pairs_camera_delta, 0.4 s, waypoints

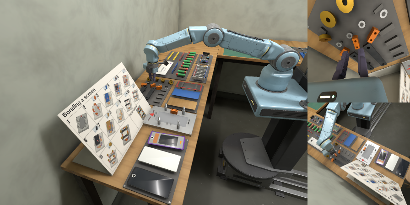R -2 -150 1126, 3 79 61, 66 44 -61, 24. Base. Camera 619, -3 -80 -60

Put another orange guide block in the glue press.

position x=+0 y=+2 z=+2 rotation rx=-0.1 ry=-0.2 rz=+0.2 | base forward=+0 left=+0 turn_left=+0.0
